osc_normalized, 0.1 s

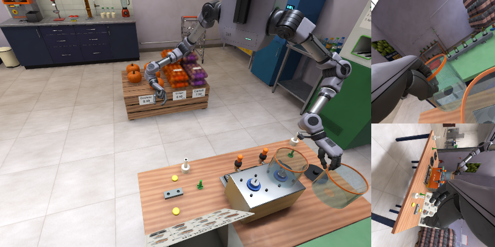R 399 -341 311, 67 38 -64, -50 86 0, 36, tips 15 21 125, 23 72 125, 5 72 126, -11 40 66, -27 38 59. L 240 654 349, 13 35 -93, -33 -87 -37, 0, tips 15 -40 123, 21 -53 124, 5 -52 126, -12 -42 57, -28 -39 51. Base. Camera 1088 511 1038, -58 -50 -64, -67 74 3

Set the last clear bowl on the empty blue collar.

[0.000, 0.000, 0.000, 0.000, 0.000, 0.000, 0.25, 0.000, 0.000, 0.000, 0.000, 0.000, 0.000, 0.000, 0.000, 0.000, 0.000, 0.000, 0.000, 0.000, 0.000, 0.000, 0.151, -0.041, 0.077, -0.002, -0.011, -0.044, 1.00, 0.000, 0.000, 0.000, 0.000, 0.000, 0.000, 0.000, 0.000, 0.000, 0.000, 0.000, 0.000, 0.000, 0.000, 0.000, 0.000, 0.000, 0.000]
